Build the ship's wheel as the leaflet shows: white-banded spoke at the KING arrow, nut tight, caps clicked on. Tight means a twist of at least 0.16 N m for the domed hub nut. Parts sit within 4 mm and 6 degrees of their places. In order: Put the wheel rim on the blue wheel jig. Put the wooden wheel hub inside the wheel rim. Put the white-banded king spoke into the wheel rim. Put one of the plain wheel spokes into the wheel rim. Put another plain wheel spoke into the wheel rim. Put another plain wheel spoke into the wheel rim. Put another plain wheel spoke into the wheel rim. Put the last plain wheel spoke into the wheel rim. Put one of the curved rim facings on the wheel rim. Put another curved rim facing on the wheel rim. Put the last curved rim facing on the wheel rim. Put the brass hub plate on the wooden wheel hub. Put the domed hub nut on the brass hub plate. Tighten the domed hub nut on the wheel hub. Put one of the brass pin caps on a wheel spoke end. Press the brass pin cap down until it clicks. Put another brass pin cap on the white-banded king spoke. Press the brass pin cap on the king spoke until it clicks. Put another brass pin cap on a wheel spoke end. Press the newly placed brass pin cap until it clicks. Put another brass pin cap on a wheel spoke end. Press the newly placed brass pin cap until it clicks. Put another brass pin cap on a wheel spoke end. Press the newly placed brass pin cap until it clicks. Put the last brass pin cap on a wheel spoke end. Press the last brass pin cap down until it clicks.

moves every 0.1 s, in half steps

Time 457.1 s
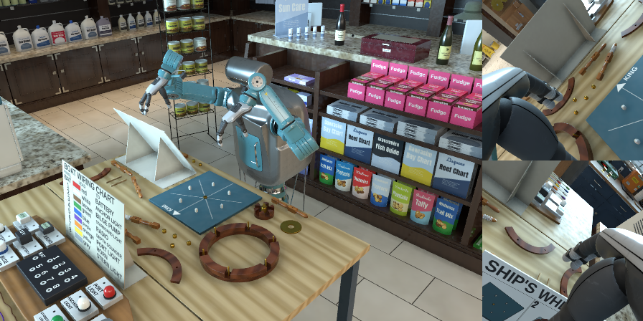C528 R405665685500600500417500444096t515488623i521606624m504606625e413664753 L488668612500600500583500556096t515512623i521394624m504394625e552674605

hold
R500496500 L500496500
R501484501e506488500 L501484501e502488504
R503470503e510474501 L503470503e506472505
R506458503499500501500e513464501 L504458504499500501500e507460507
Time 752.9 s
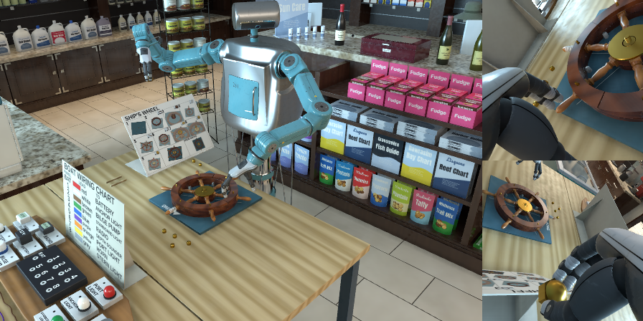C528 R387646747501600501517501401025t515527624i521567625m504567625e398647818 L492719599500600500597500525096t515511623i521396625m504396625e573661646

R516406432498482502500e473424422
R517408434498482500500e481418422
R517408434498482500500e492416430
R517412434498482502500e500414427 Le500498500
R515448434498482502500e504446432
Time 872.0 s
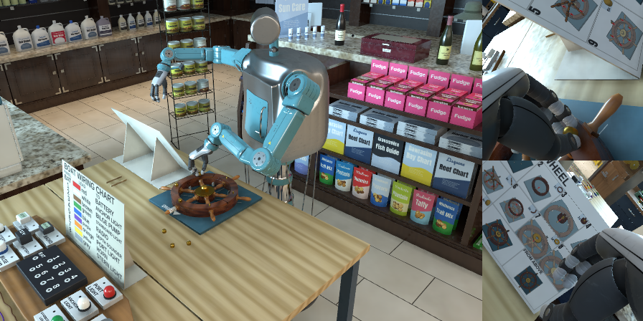C528 R393682769500600500448500414033t515523624i521571626m504571625e471640811 L448731661500600500600500507006t514465624i522444625m504444625e518691605

Lt501493498i499505498m500502499
L500500500t501500500i499500500m500499500
Lt500501500i500499500
Lt500501500i500499500m500498500
Lt500502500i500498500m500498500
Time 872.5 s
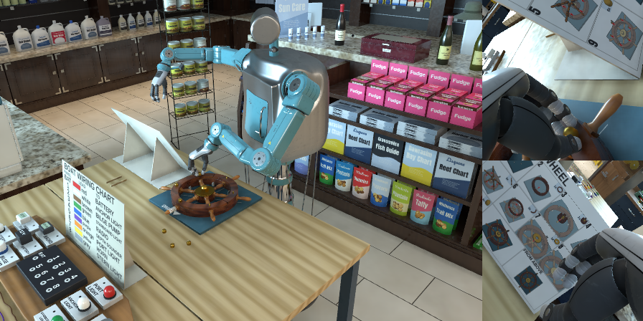C528 R393682769500600500448500414033t515523624i521571626m504571625e471640811 L448731661500600500600500507011t514468625i522442626m504442625e518691605

Lt500502500i500497500m500497500
Lt501507500i500491500m500491500
Lt501507499i500490499m500490500
hold
Li499497500
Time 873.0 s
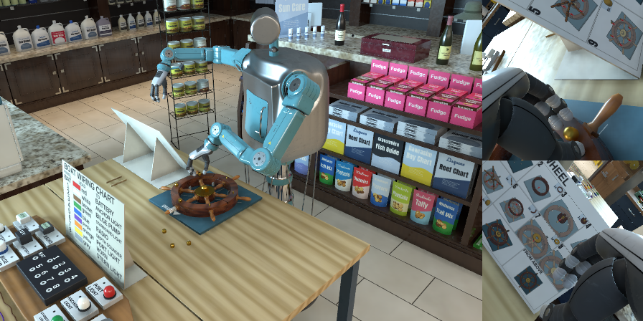C528 R393682769500600500448500414033t515523624i521571626m504571625e471640811 L448731661500600500600500507029t515475624i521431625m504432625e518691605

Lt500501500
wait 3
L500498500
L500496500
L500490500
L500482500
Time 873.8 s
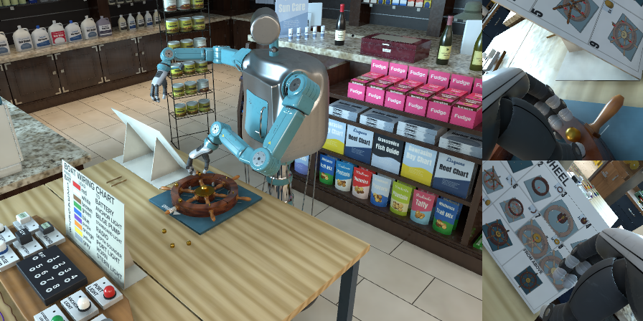C528 R393682769500600500448500414033t515523624i521571626m504571625e471640811 L448729661500600500600500507030t515476624i521431625m504431625e517691605

L494480500
L484482499
L478488497
L476496495502498500500
L480506497
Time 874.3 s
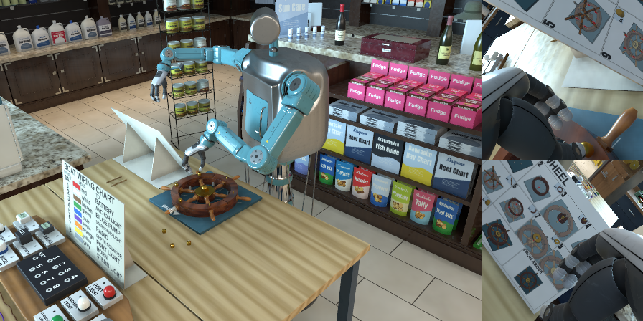C528 R393682769500600500448500414033t515523624i521571626m504571625e471640811 L443726660500600500600500508030t515476624i521431625m504431625e515689606

L490512498500500500500
L498514500
L502514500
L502514498
L500518498
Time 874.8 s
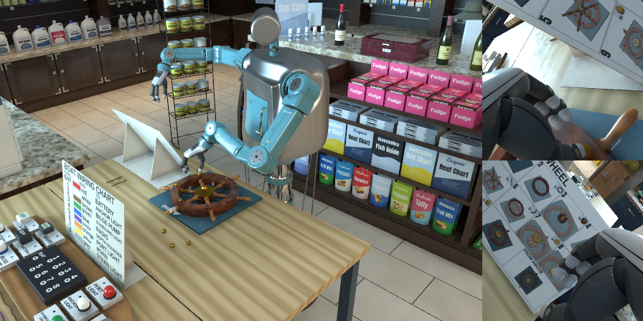C528 R394682769500600500448500414033t515523624i521571626m504571625e471640811 L443728660500600500600500508031t514477624i521431625m504431625e514689606

L500518498t501498500
L502520498
Lt502497501
hold
L500514498t503497501
L500500498t503496500e498496494
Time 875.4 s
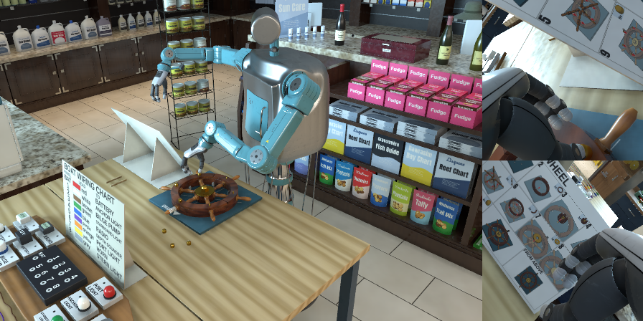C528 R394682769500600500448500414033t515523624i521571626m504571625e471640811 L443728660501600500600499508030t514477625i521431625m504431625e514689606

L500488498
L500480498t503497500
L502480500t500501500
Lt499502500
hold
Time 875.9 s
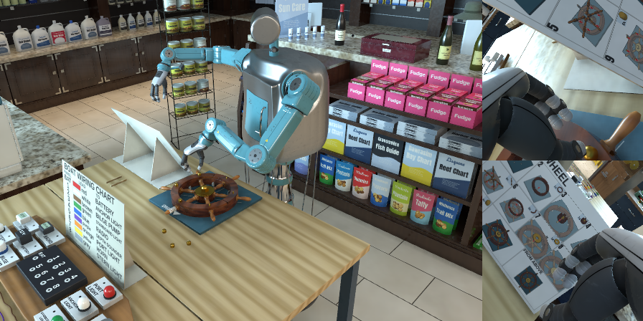C528 R393682769500600500448500414033t515523624i521571626m504571625e471640811 L443725660500600500600500508029t516475625i521431625m504431625e513688605

hold
hold
L500482492
L499464476
L500468442
L502482410
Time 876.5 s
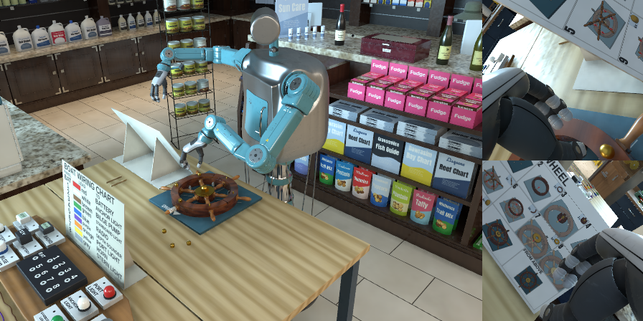C528 R393682769500600500448500414033t515523624i521571626m504571625e471640811 L443720654500600500600500508029t516476625i521431625m504431625e514686601

L504492390
L504496386e547472424
L504500386e547468430
L504500386
L504500388
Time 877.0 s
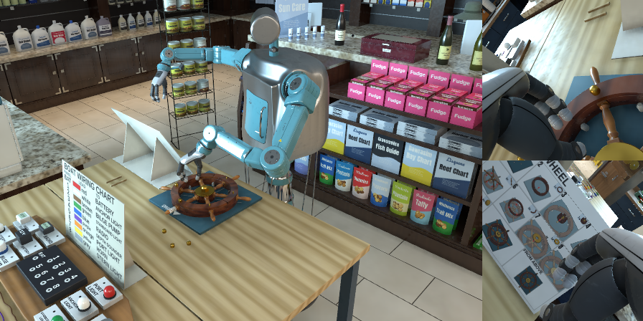C528 R393682769500600500448500414033t515523624i521571626m504571625e471640811 L444719625500600500600500508029t516476625i521431625m504431625e526679582

L504500386
L504500386
L504500386
L504500388
L504500388
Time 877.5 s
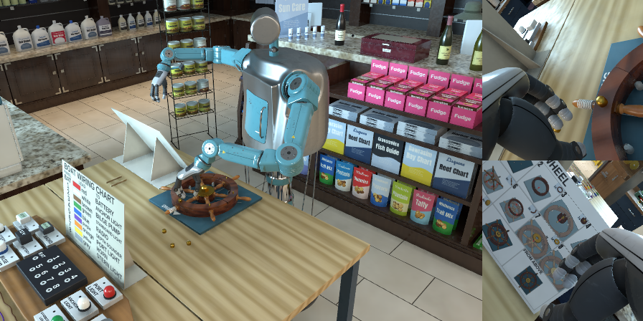C528 R393682769500600500448500414033t515523624i521571626m504571625e471640811 L444719595500600500600500508029t516476625i521431625m504431625e538671572

L504500386
L504500386
L504506388e509474484
L504518394
L503542418
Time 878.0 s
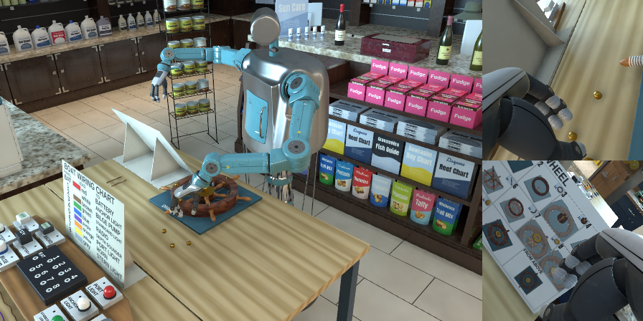C528 R393682769500600500448500414033t515523624i521571626m504571625e471640811 L445720565500600500600500507029t516476625i521431625m504431625e541665567

L502560448
L501558478
L500540494
L500520500
L500506500
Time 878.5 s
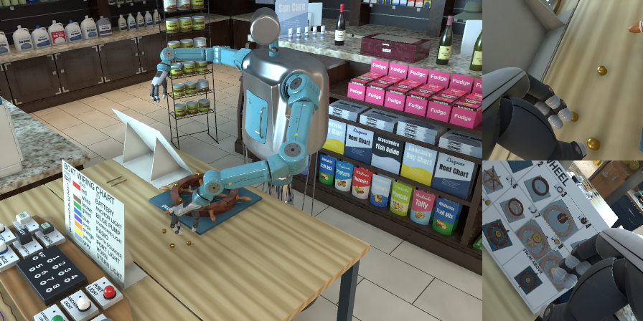C528 R393682769500600500448500414033t515523624i521571626m504571625e471640811 L446732558500600500600500508029t516476625i521431625m504431625e539669570

L500502500
hold
hold
L500520502
L500538502
L500548502500502500500
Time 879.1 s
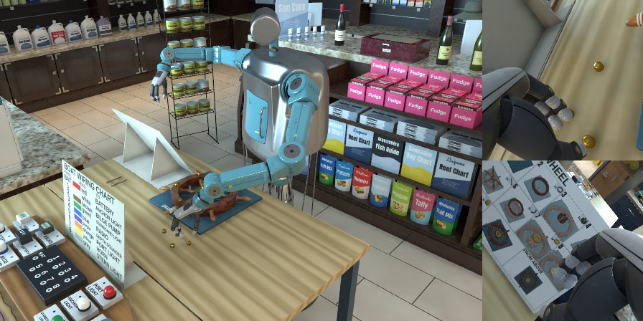C528 R393682769500600500448500414033t515523624i521571626m504571625e471640811 L446736558500600500600500508029t516476625i521431625m504431625e538670571

L500546500
L500540500
L500530500
L500518502
hold
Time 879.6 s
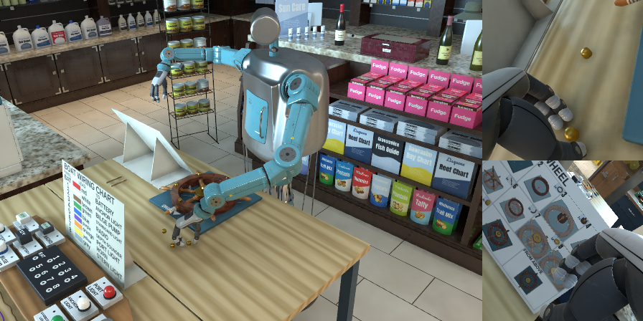C528 R393682769500600500448500414033t515523624i521571626m504571625e471640811 L445745558500600500600500507030t516476625i521431625m504431625e536674574

hold
hold
Lt500494500i500505500m500505500
hold
Li500505500m500505500
Lt500494499i500505500m500505500
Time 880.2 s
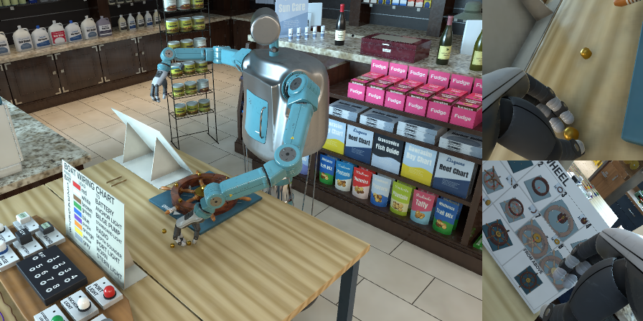C528 R393682769500600500448500414033t515523624i521571626m504571625e471640811 L446745559500600500600500507021t515473625i521436625m504437625e536674574

Lt500494499i500505500m500505500
Lt500494500i500506500m500505500
Lt500496500i500506500m500505500
Lt500496500i500506500m500505500
Lt500499499i500502499m501501499
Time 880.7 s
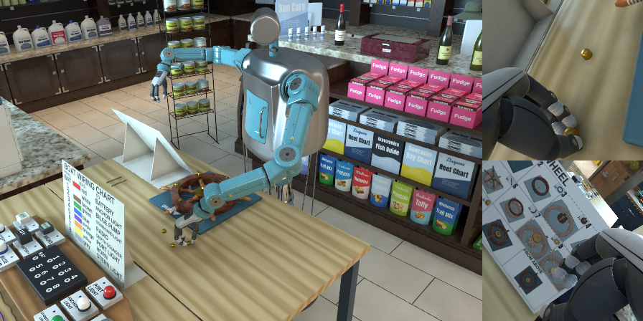C528 R393682769500600500448500415033t515523624i521571626m504571625e471640811 L445745559500600500600500507010t515467625i521442626m504443626e536674574

Lt500493498i500505498m501501499
Lt501488496i500507497m501502498
Lt501486496i500509497m500504499
Lm500505498
hold
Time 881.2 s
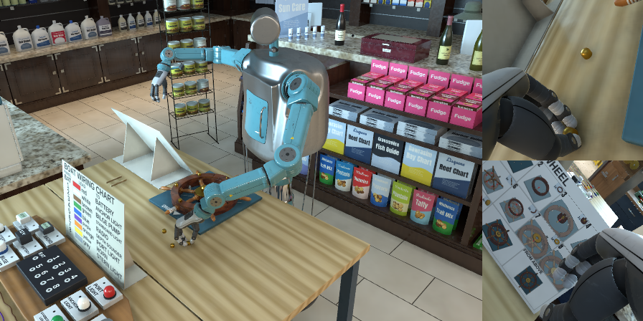C528 R393682769500600500448500414033t515523624i521571626m504571625e471640811 L445745559500600500600500507007t515465624i522444625m504443625e536674574

hold
L502484500
L502462500
L500430498t502492498i499505498m500503499
L502412504
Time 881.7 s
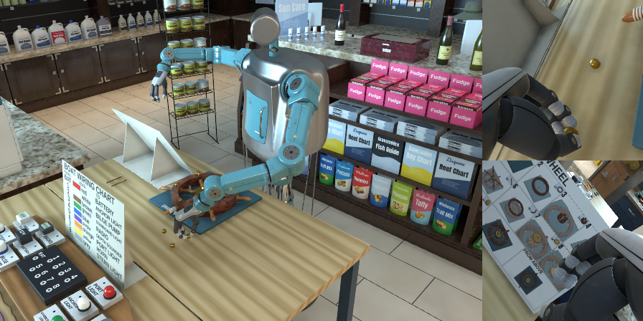C528 R393682769500600500448500414033t515523624i521571626m504571625e471640811 L446735559500600500600500507007t515466624i522443625m504443625e538671571

L509408522t502491497m500504498
L518418541t501490497i499507498e533464475
L529442565t501488496i499508497
L535468583i499509497
L540488593
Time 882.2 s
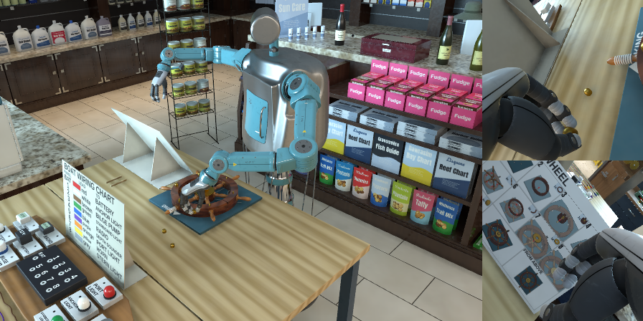C528 R393682769500600500448500414033t515523624i521571626m504571625e471640811 L452719574500600500600500507007t515465624i521443626m504443625e547664566

L540498593m501504498
L540502593
L540504591
L535510581
L529518567
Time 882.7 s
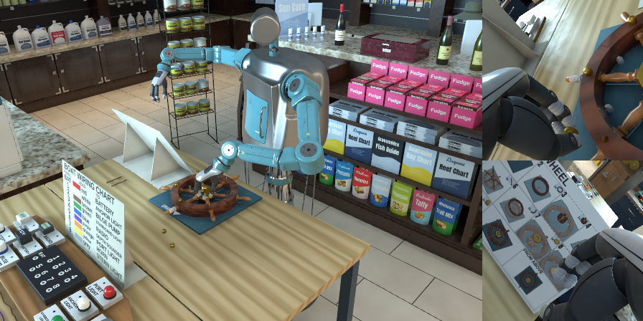C528 R393682769500600500448500414033t515523624i521571626m504571625e471640811 L462720597500600500600500507007t515465624i522443626m504443625e553668567

L518524539
L507524516t502490497i499507497
L502518502500500498500t502492498i499506498m500503499
hold
hold
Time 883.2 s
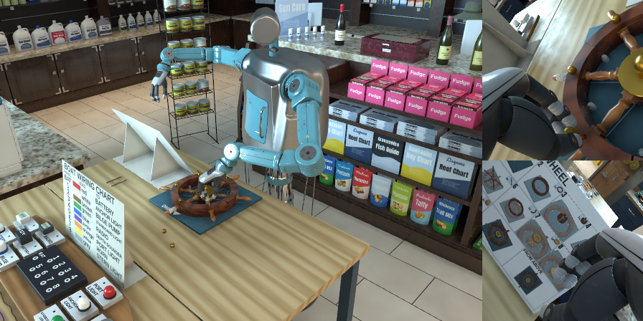C528 R393682769500600500448500414033t515523624i521571626m504571625e471640811 L464724600501600500600499507008t516465624i521443626m504443625e554671569

hold
L498502500
L498506500
L496508500500500502500
L498510500
L498510502
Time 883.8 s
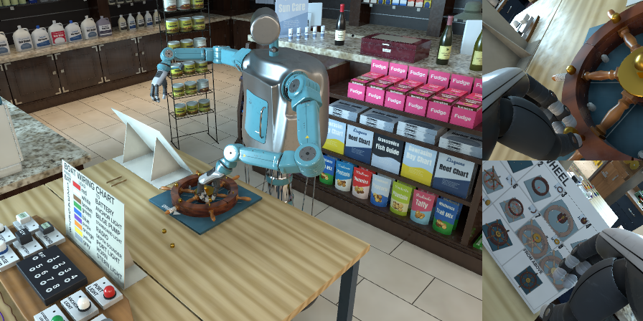C528 R393682769500600500448500414033t515523624i521571626m504571625e471640811 L463726600500600500600500507008t516465624i521443626m504443625e553671570

L498510502
L498510500
L498510500
L498510500
L500510500
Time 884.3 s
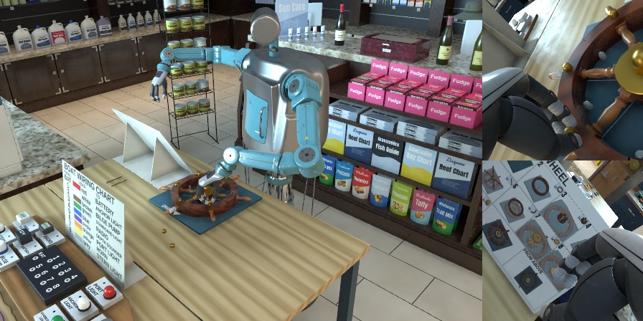C528 R393682769500600500448500414033t515523624i521571626m504571625e471640811 L463728600500600500600500507008t516465624i521443626m504443625e553673570

L500510500
L500510500
L500508500
hold
Lt500492498
